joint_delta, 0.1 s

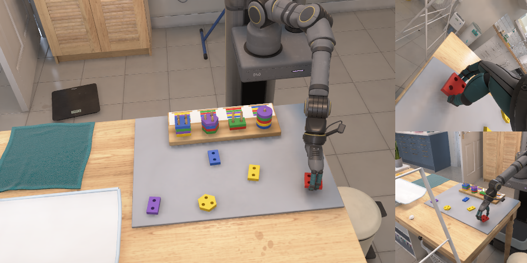R joints -31 68 -50 64 53 30 -5, 686 34 806, 1 0 -100, 97 -24 1, 45, tips 12 9 104, 18 66 105, 3 67 105. Torso joints 493. Base. Camera 1454 -321 1813, -71 2 -70, 8 100 -5

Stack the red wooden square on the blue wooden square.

R530376560655529443327485t501515498i499490499m500494499 T499 B500500500
